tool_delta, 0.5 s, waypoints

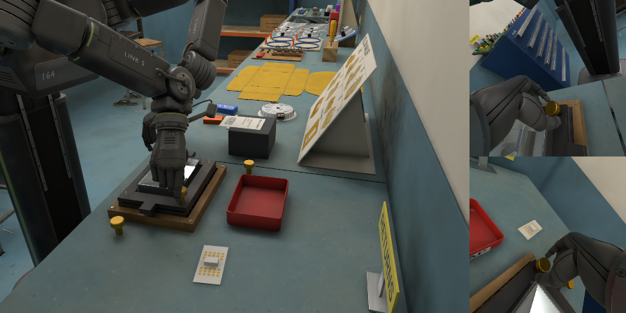R -110 397 603, 0 100 1, 2 1 -100, 21, tips 13 16 105, 13 63 106, 5 36 62, -8 34 55, -18 33 49. L -182 398 800, 0 100 0, 96 0 29, 21, tips 13 -16 104, 12 -63 106, 5 -37 62, -9 -34 55, -18 -33 49. Base. Camera 473, 0 47 88, 100 1 0

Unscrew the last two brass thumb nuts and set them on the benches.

R500500500500500496491t500505500i500491500m500500500r500500500l501499501 L500500500500500496491t499495500i500510500m500500500r500500499l500500500 B500500500
